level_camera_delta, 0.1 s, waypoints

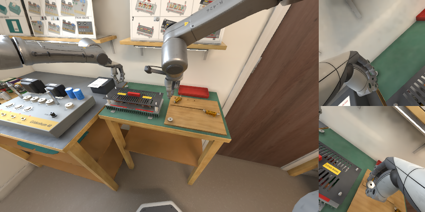R 52 302 439, -1 100 1, 24 -1 97, 18, tips 16 35 134, 25 69 135, 6 69 135, -11 47 60. L -260 327 633, 0 100 -1, -39 -1 -92, 17, tips 16 -35 134, 26 -68 136, 7 -68 135, -11 -46 60. Base. Head -5 41. Camera 420, 0 65 76, 100 0 0

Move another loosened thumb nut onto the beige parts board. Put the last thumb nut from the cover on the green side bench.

R516560481499505499486t501517494i499493498m500491496r500499500 L499566504501499500486t501482494i498510497m499506497r500500500 B500500500 E503500
